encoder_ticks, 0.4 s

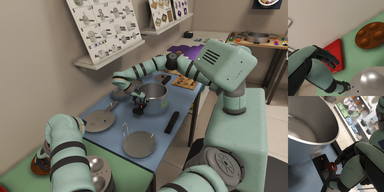R joints 116 36 -101 65 -105 143 -31, 524 -122 110, -1 0 -100, -92 -40 0, 8, tips 15 24 91, 15 52 91, 5 38 54. L joints 133 98 -110 111 -126 84 -139, 539 388 216, 0 0 -100, -91 -42 0, 44, tips 12 -11 105, 17 -67 105, 3 -68 105. Torso joints 164. Base. Camera 115 512 685, 43 -71 -56, -87 -49 -5
3363,2454,894,2785,851,3670,1692,8,15,24,91,15,52,91,5,38,54,3567,3160,797,3305,618,3005,469,44,12,-11,105,17,-67,105,3,-68,105,164,0,0,2048

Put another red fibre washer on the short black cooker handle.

3359,2451,895,2782,851,3666,1696,0,15,28,89,15,48,89,5,37,54,3567,3160,797,3305,618,3004,469,44,12,-11,105,17,-67,105,3,-68,105,164,0,0,2048
